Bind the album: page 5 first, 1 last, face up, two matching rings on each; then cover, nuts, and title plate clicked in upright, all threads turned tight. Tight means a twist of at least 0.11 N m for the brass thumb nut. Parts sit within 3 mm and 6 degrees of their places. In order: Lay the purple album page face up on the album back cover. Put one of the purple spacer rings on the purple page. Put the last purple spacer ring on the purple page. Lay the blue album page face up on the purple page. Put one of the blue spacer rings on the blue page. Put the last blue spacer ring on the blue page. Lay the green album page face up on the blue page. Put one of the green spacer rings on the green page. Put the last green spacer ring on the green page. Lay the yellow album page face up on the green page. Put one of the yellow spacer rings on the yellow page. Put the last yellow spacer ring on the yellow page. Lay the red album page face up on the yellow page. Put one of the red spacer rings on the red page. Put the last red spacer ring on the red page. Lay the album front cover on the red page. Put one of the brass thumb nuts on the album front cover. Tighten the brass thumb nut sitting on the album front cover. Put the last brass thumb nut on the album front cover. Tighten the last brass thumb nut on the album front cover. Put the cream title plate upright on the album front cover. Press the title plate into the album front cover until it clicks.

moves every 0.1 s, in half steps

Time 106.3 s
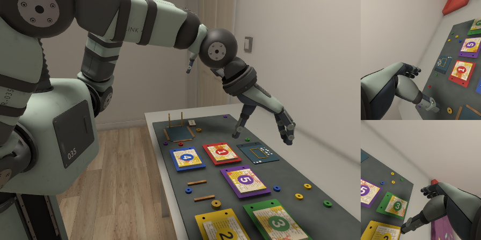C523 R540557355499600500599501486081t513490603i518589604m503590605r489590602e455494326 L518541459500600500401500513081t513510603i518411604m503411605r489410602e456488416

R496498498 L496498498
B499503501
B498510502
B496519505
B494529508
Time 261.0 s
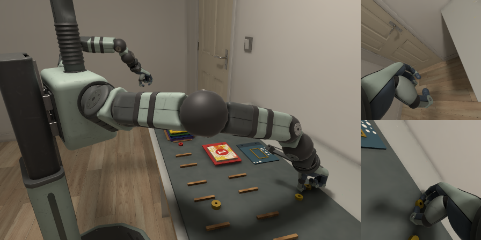C523 R591618384500600500592500539009t514524590i515553591m505537562r492534555e509542350 L448585575500600500432500427017t514481590i514440591m506464563r492466556e366522542

Rt500503500i500495500
Rt500500499i500499500
Rt500502499i500498499m500500499r500500499
Rt501505497i501495497m500500497r500500497
R496498500
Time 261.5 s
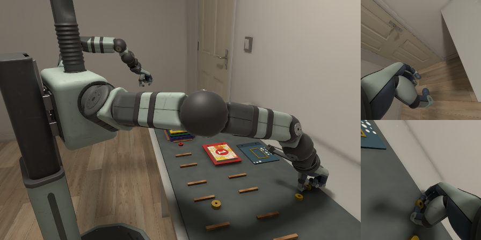C523 R591618384500600500592500539007t514525590i515552591m505537561r492534554e509542350 L448585575500600500432500427017t514481590i514440591m506464563r492466556e366522542

R492488507t501506498i501494498m500500497
R485476515m500500497r500500498
R471466532r500500498e491498488
R454462550m500500497r500500498e488500484
R439468570502500501500
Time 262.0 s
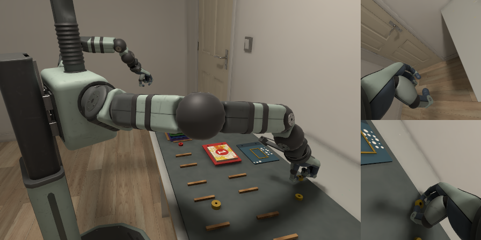C523 R585612391500600500592500539007t515525590i515551591m505537556r492534551e506541347 L448585575500600500432500427017t514481590i514440591m506464563r492466556e366522542

R431476581m500500498r500500498
R426482585
R427482588m500501498r500501498
R427484588
R425486587
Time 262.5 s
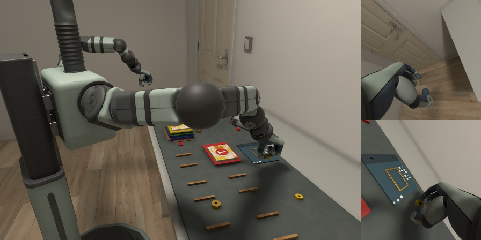C523 R568607413500600500592500539007t515525590i515551591m505538553r492535548e507536350 L448585575500600500432500427017t514481590i514440591m506464563r492466556e367522542

R425484587i501494497r499501499
R426484585
R426484585e521450579
R426486585e518450589
R426486585e512450600
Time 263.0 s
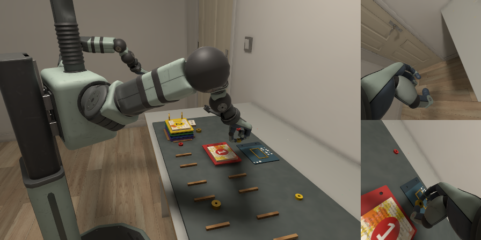C523 R549604436500600500592499539007t515525590i515551591m505538553r491536547e512522367 L448585575500600500432500427017t514481590i514440591m506464563r492466556e367522542

R426484585e504452605
R426484585501500503500e497458610
R428484586e490464615
R426486585e481466615
R426484585e473472613
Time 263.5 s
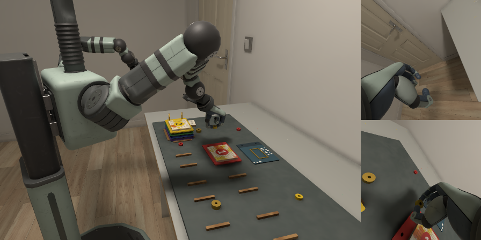C523 R530600458500600500592500539007t515525590i515551591m505538553r491536547e510511395 L448585575500600500432500427017t514481590i514440591m506464563r492466556e366522542

R426484585e466478609
R429484584e460484603
R429484584e454490598
R428486582500500500500e452496592
R432486579e450500584
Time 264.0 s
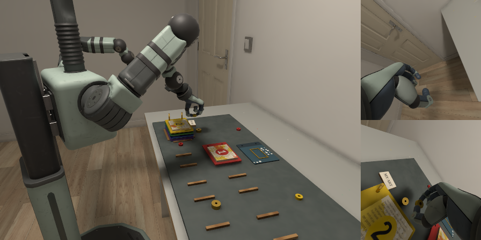C523 R512596481500600500592500539007t515525590i515551591m505538553r491536547e499506421 L448585575500600500432500427017t514481590i514440591m506464563r492466556e366522542

R439488571e451504574
R451494557
R465498540
R483500518
R494500503
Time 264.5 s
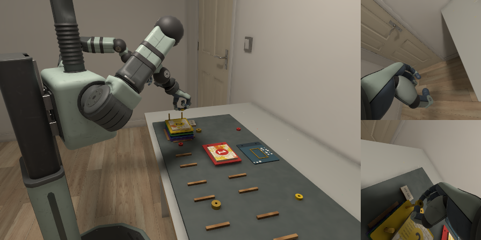C523 R500595495500600500592500539007t515525590i515551591m505538553r491536547e490507434 L448585575500600500432500427017t514481590i514440591m506464563r492466556e367522542

hold
hold
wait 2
R502498496
R503498495
R503498495
